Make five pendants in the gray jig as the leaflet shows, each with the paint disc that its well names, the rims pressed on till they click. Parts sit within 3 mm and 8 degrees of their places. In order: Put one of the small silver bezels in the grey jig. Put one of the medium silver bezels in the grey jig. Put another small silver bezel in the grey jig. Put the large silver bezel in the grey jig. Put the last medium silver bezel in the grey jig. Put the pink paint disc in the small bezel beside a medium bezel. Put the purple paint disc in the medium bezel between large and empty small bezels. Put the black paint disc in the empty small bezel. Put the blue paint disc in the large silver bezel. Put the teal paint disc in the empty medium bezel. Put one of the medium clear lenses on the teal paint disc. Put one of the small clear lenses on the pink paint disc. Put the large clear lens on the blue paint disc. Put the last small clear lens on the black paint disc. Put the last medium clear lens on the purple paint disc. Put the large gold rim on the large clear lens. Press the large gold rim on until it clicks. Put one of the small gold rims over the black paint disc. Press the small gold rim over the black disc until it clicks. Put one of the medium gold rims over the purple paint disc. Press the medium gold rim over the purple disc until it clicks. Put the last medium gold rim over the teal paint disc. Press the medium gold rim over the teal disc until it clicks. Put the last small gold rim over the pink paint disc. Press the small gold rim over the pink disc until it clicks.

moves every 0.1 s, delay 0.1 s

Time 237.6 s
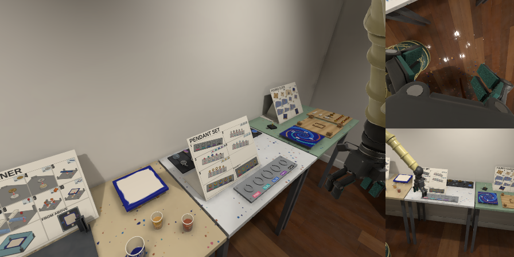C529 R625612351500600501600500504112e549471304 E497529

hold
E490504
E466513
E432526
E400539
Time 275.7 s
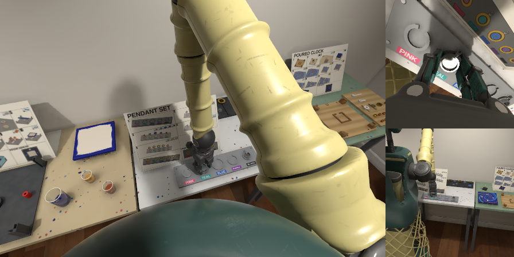C551 R512696351502600500578498563048e499518357 E484551

hold
hold
hold
R500494500
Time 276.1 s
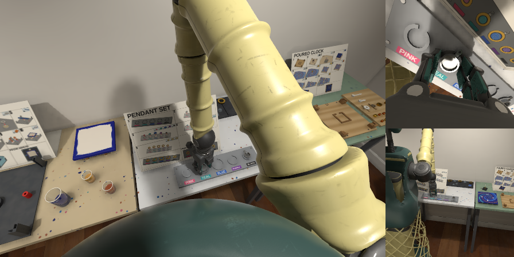C551 R512696351502600500578498563048e499518357 E484551

R500486500
R498474502
R495464504
R489456509500498500500
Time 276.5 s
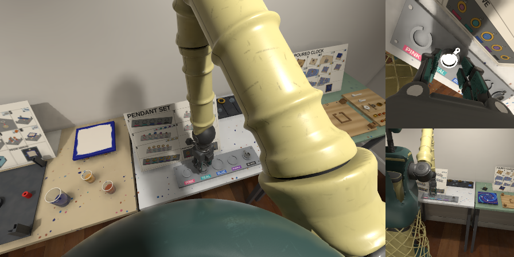C551 R511686352502600500578498563048e502507353 E484551

R483452515500496500516
R480451519500493500500
R478452521499490500500
R477454522499489500500
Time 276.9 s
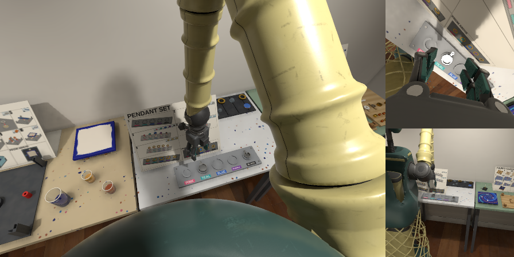C551 R504667359502600501573498569064e508492344 E484551

R476454523500489500500
R476454522500489500500
R476454521499489500500
R475455523499490500500
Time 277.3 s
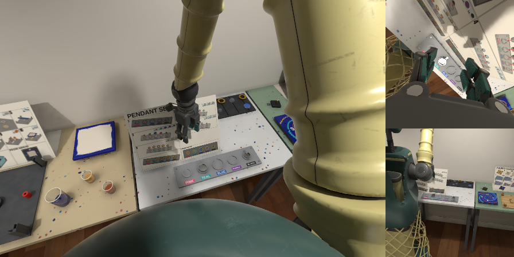C551 R492645370502600501559498581064e521476332 E484551

R474457526500490500500
R472460529500489500500
R470464532499489500500
R468472537499489501500
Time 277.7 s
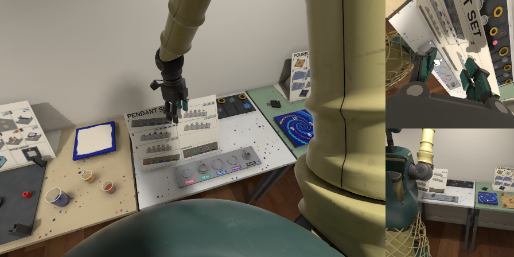C551 R482629380502600501547499588064e526472329 E484551

R467480542500489501500
R467489545500489500500
R465497545500490500500
R465505545500490501500
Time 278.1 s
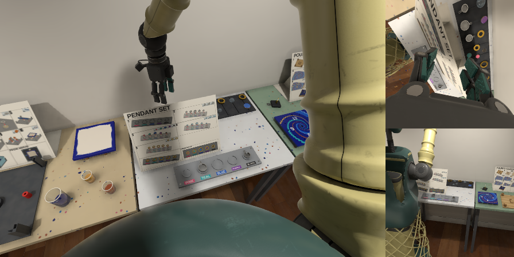C551 R469621398502600500532500595064e528477335 E484551

R465514543500489501500
R467526537500489501500
R468536530501489501500
R471544520501489501500
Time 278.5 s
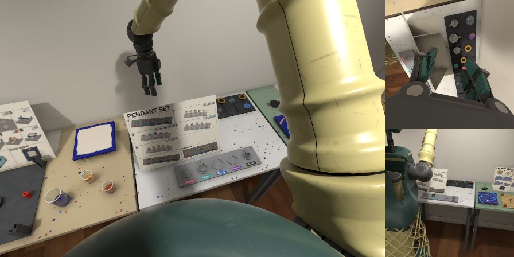C551 R455629415501600499517501599064e522492348 E484551

R475549511501489501500
R478553504501489501500
R481555500501490501500
R482556497501490501500
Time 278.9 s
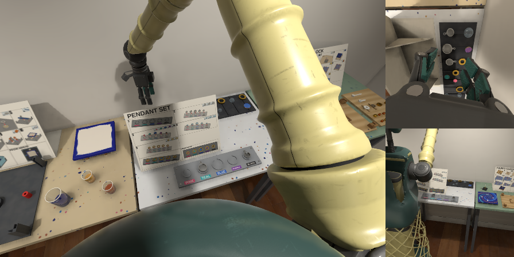C551 R445649420501600500501500600064e513510358 E484551

R483556495500489501500
R484556494500489501500
R485555494501489501500
R487551494501489501500
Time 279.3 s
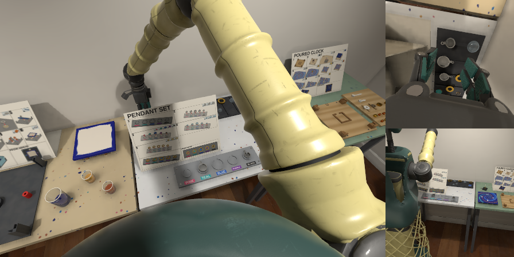C551 R438673419500600499485501599064e505528364 E484551

R488542495501490500500
R491531496501493500500
R494519498
R498508499500499501500
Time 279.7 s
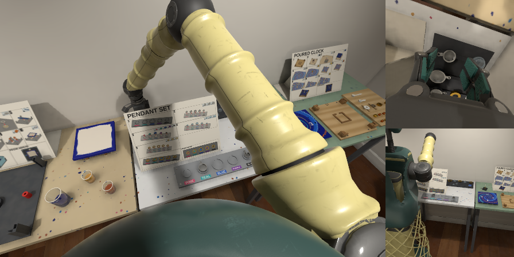C551 R433689417501600500473500596064e498543367 E484551

hold
hold
hold
hold
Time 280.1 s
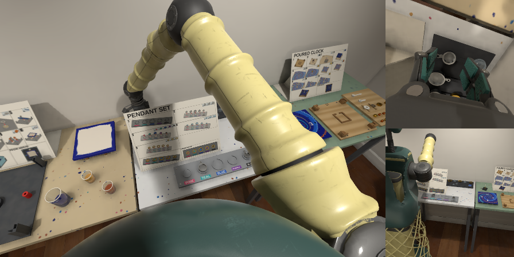C551 R433690417500600500473500596064e498544367 E484551

hold
R500500500
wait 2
R498503498500493500480
R497507496500487500500
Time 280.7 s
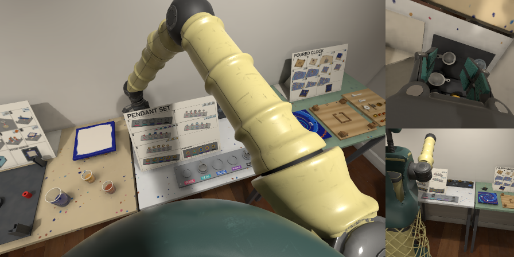C551 R433690417500600500472500596064e499544367 E484551

R498510497500490500500
R499510499
R500508500
R500505500
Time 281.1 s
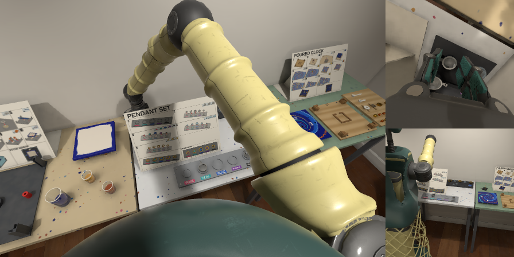C551 R432694416500600500461500592044e498547368 E484551

R500502500
hold
R500500500500500500483
hold
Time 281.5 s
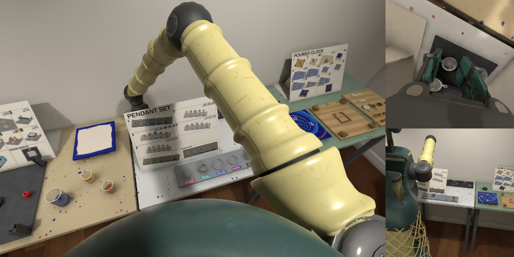C551 R432695416500600500461500592044e498548368 E484551

hold
hold
hold
R500500500500500500495
hold
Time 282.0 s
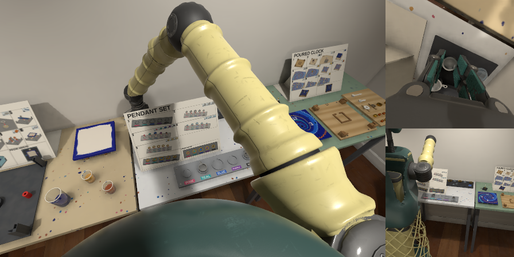C551 R432695416500600500461500592030e498549368 E484551

hold
R500494500
R500487499
R500475500e508482499
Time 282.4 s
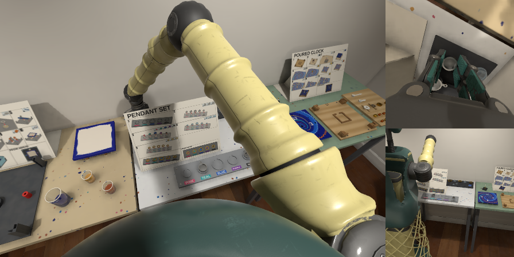C551 R432694416500600500461500592030e498548368 E484551

R502465499500501500500
R505455499500506500500
R507448499500512499500
R509445499500520499500
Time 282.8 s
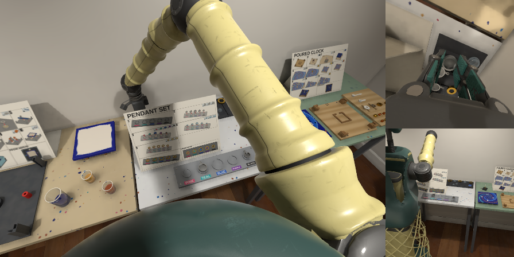C551 R433677416499600501466499594030e502536366 E484551

R511446498499527500500
R512446498499530500500
R513447497500530499500
R514447495500531499500
